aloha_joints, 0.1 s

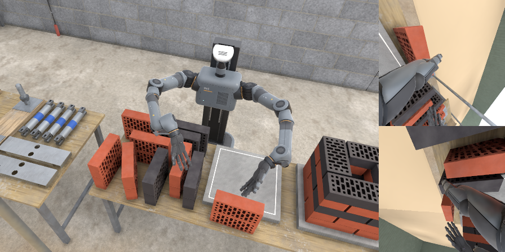R joints 96 54 -85 63 -49 42 -21, 771 -41 387, 74 67 2, -8 11 -99, 27, tips 58 103 74, 33 140 100, 6 153 102, -22 141 101. L joints 97 68 -111 55 5 47 -107, 789 260 401, 46 -87 15, -43 -7 90, 26, tips 58 -103 74, 33 -138 102, 6 -153 101, -22 -144 97. Torso joints 431. Base. Camera 1536 149 1455, -68 -15 -72, -27 96 5
[1.690, 1.190, -1.931, 0.966, 0.095, 0.815, -1.873, 0.27, 0.058, -0.103, 0.074, 0.033, -0.138, 0.102, 0.006, -0.153, 0.101, -0.022, -0.144, 0.097, 1.676, 0.947, -1.491, 1.104, -0.862, 0.727, -0.370, 0.28, 0.058, 0.103, 0.074, 0.033, 0.140, 0.100, 0.006, 0.153, 0.102, -0.022, 0.141, 0.101, 0.431, 0.000, 0.000, 0.000]

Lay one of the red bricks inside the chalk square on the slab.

[1.694, 1.200, -1.930, 0.980, 0.091, 0.811, -1.873, 0.28, 0.058, -0.103, 0.074, 0.033, -0.143, 0.096, 0.006, -0.153, 0.101, -0.022, -0.145, 0.097, 1.679, 0.953, -1.491, 1.114, -0.866, 0.724, -0.363, 0.28, 0.058, 0.103, 0.074, 0.033, 0.143, 0.096, 0.006, 0.153, 0.101, -0.022, 0.144, 0.097, 0.431, 0.050, 0.002, 0.088]
